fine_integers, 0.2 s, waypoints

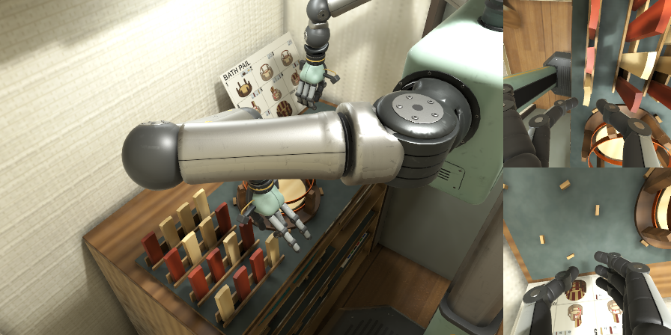R 562 -261 199, 0 0 -100, 3 100 0, 24, tips 0 -22 145, 23 20 146, 0 20 146, -23 20 146. L 345 227 161, -12 -1 -99, 99 6 -12, 26, tips 0 23 145, 23 -103 129, 0 -21 147, -23 -102 129. Base. Camera -62 683 951, 51 -52 -68, -74 -67 -5
56203,-26055,19930,432,31389,27,2404,0,-2194,14454,2303,1975,14629,0,1980,14648,-2303,1996,14624,34545,22726,16064,-20959,-22205,1354,2649,0,2302,14492,2303,-10272,12885,0,-2117,14696,-2303,-10215,12908,0,0,0

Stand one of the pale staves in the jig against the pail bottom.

56274,-25970,19915,431,31392,37,2420,0,-2208,14450,2303,1986,14624,0,2018,14642,-2303,2006,14619,34316,22511,14008,-21077,-22142,1237,1608,0,1806,14492,2303,-10278,12878,0,-1520,14696,-2303,-10283,12837,-8,4,7
